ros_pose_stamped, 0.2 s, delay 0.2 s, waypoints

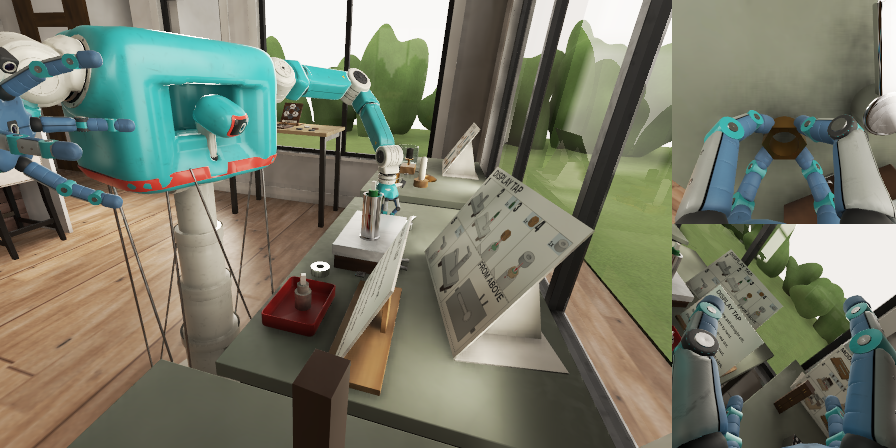R 355 -340 381, 70 71 -7, 71 -70 -4, 126, tips 0 -73 123, 72 0 123, 0 72 123, -72 0 123. L 317 509 23, 0 1 -100, 88 47 1, 29, tips 0 21 123, 21 0 123, 0 -21 122, -22 0 123. Base. Camera 754 -510 439, -49 79 -38, 84 54 4
right_pose: {position: {x: 0.3551, y: -0.3398, z: 0.3809}, orientation: {x: -0.680, y: -0.271, z: -0.624, w: 0.275}}
right_gripper: {position: 0.1261}
right_thumb: {thumb_x: 0.0000, thumb_y: -0.0726, thumb_z: 0.1232}
right_index: {index_x: 0.0724, index_y: 0.0000, index_z: 0.1233}
right_middle: {middle_x: 0.0000, middle_y: 0.0724, middle_z: 0.1233}
right_ring: {ring_x: -0.0724, ring_y: 0.0000, ring_z: 0.1233}
left_pose: {position: {x: 0.3170, y: 0.5086, z: 0.0235}, orientation: {x: -0.513, y: -0.859, z: -0.006, w: 0.005}}
left_gripper: {position: 0.0289}
left_thumb: {thumb_x: 0.0000, thumb_y: 0.0213, thumb_z: 0.1226}
left_index: {index_x: 0.0209, index_y: 0.0000, index_z: 0.1230}
left_middle: {middle_x: 0.0000, middle_y: -0.0210, middle_z: 0.1224}
left_ring: {ring_x: -0.0215, ring_y: 0.0000, ring_z: 0.1225}
base: {forward: 0.0000, left: 0.0000, turn_left: 0.000}

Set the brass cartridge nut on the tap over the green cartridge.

right_pose: {position: {x: 0.3557, y: -0.3406, z: 0.3810}, orientation: {x: -0.680, y: -0.271, z: -0.624, w: 0.275}}
left_pose: {position: {x: 0.3248, y: 0.4780, z: 0.1035}, orientation: {x: -0.447, y: -0.888, z: -0.095, w: -0.056}}
left_gripper: {position: 0.0139}
left_thumb: {thumb_x: 0.0000, thumb_y: -0.0015, thumb_z: 0.1097}
left_index: {index_x: -0.0120, index_y: 0.0000, index_z: 0.1016}
left_middle: {middle_x: 0.0000, middle_y: 0.0094, middle_z: 0.1031}
left_ring: {ring_x: 0.0099, ring_y: 0.0000, ring_z: 0.1030}
base: {forward: -0.0002, left: 0.0000, turn_left: 0.000}
